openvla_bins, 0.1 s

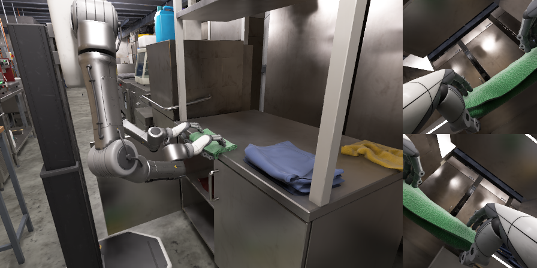R 72 76 1064, 70 44 56, 52 -86 3, 60, tips 12 11 134, 25 86 135, 6 88 135, -11 88 131. L -24 17 1245, 72 46 53, -54 84 0, 64, tips 12 -8 134, 25 -90 136, 7 -87 135, -11 -89 132. Base. Camera 1280, -2 -95 -32

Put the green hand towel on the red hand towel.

128 127 127 128 128 128 128 128 129 128 128 127 128 128 127 128 128 127 128 128 127 127 128 128 128 140 129 127 128 128 129 128 128 129 128 128 129 128 128 128 128
